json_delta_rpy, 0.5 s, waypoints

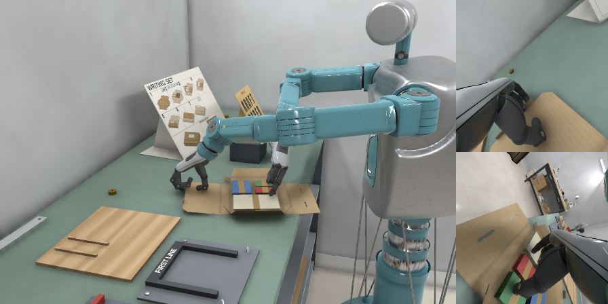R 440 149 29, 34 6 -94, -19 98 0, 49, tips 15 3 125, 15 90 125, 6 44 74. L 679 181 3, -3 0 -100, -99 -11 3, 21, tips 16 -22 107, 17 -72 108, 6 -44 74. Base. Camera 336 1349 583, 18 -92 -35, -98 -19 -1

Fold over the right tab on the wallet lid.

{"right": {"position": {"x": 0.6, "y": -1.0, "z": -3.9}, "rotation": {"roll": 0.1, "pitch": 0.3, "yaw": -0.2}, "grip": 0.48, "thumb": {"thumb_x": 2.7, "thumb_y": 2.8, "thumb_z": 0.1}, "index": {"index_x": 0.3, "index_y": -0.2, "index_z": 0.3}, "middle": {"middle_x": 0.0, "middle_y": 0.0, "middle_z": 0.1}}, "left": {"position": {"x": -7.6, "y": -2.1, "z": -1.0}, "rotation": {"roll": 1.0, "pitch": -11.9, "yaw": -0.2}, "grip": 0.23, "thumb": {"thumb_x": -0.1, "thumb_y": 0.5, "thumb_z": 0.1}, "index": {"index_x": -0.2, "index_y": 1.1, "index_z": -0.4}, "middle": {"middle_x": 0.0, "middle_y": -0.1, "middle_z": 0.4}}, "base": {"forward": 0.1, "left": 0.1, "turn_left": 0.0}}
